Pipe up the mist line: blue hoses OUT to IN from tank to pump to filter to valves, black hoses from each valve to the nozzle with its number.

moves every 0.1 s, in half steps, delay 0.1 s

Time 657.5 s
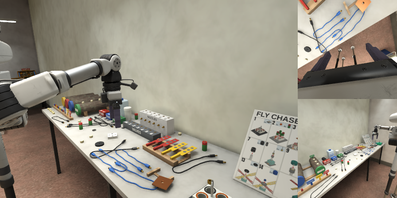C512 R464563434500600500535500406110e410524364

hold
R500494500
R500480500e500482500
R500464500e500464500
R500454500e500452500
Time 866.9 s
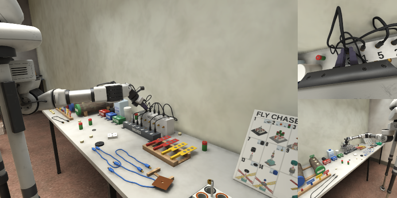C512 R491593593553573543562501422013e457542478

R498576496495502505500
R496576496496502500500
R496576496496500502500
R496576496495500507500
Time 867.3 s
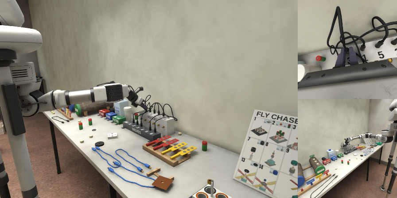C512 R491594593559566546562500421013e457542476

hold
R498576498488500516500
R498576498484500520500
R498576498482500522500
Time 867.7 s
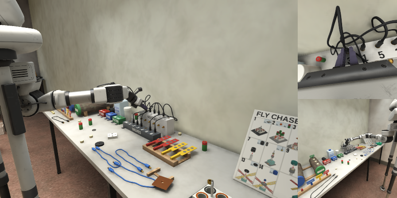C512 R491594593559565547562501422013e457542476

R498576498
hold
hold
R500540500491500509500
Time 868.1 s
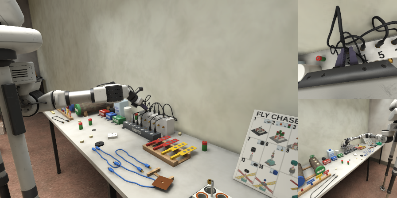C512 R491594593557568546562501422013e457542477

R500512500495500507500
R500506500495500505500
R500504500
hold
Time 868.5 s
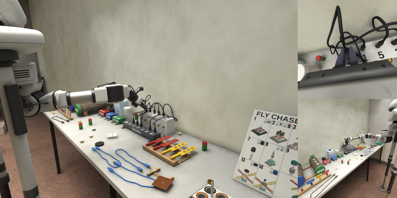C512 R491594593556569545562500422013e457541477

hold
R500496500e500486498
R500486500500500500500
R500476500
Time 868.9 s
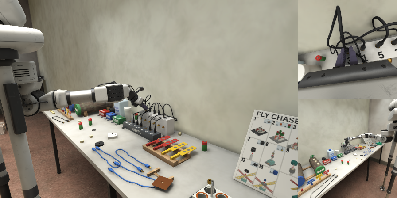C512 R491593593556570544562500422013e457540477

R500466500
R500458500
R500452498
R498480496
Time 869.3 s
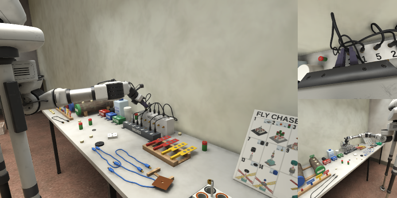C512 R491586593556569545562500422013e457537476

R500496500
R500498502
R500496500
hold
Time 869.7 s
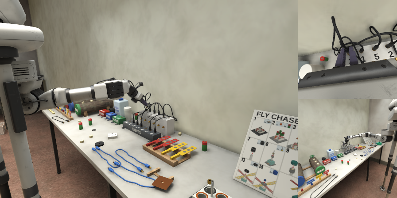C512 R491585593556570545562500422013e457536476

hold
hold
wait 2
R500504500
hold
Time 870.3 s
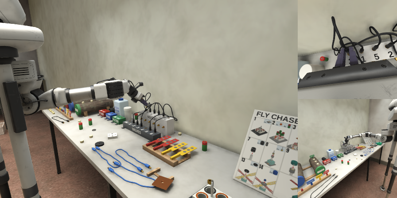C512 R491586593556570545562500422013e457537476

hold
hold
R496510496
R493520495502500502500
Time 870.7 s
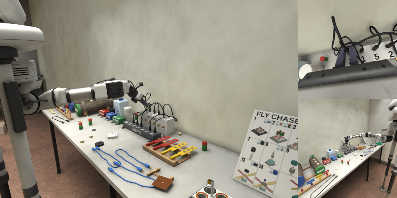C512 R491586593556570545562500422013e457537476

R495526495
R500522500e500504500
R507512507e497498512
R516504514e498500514
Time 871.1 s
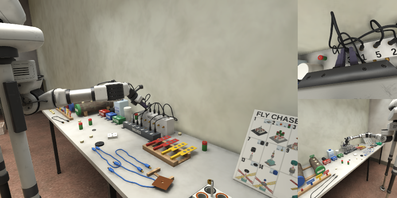C512 R491590593556569545562501422013e457538476

R522502516
R522500516
R513504511
hold
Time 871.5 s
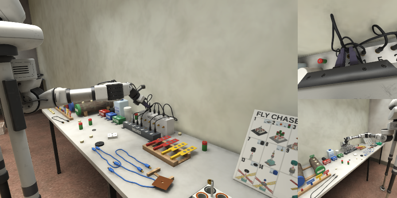C512 R495591595556570545562501422013e457539479

R493498495
R484498488
R482498484
R484500488
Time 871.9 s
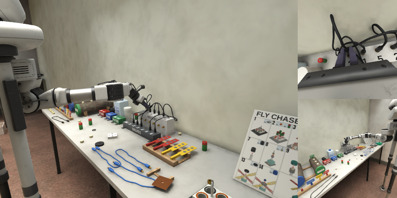C512 R492591594556570545562501422013e457539477

R489500493
hold
hold
hold
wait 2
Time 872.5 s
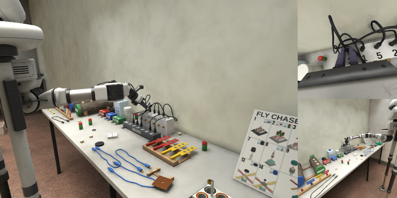C512 R491591593556570545562501422013e458539476

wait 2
R500504500
R500506500
R500510500
R500510500
R500512500
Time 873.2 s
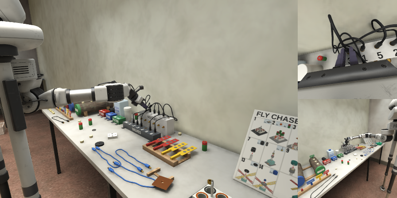C512 R491592593556569545562501422013e458540476

R500512498498500500500
R500512498
hold
hold
R500522500496500504500
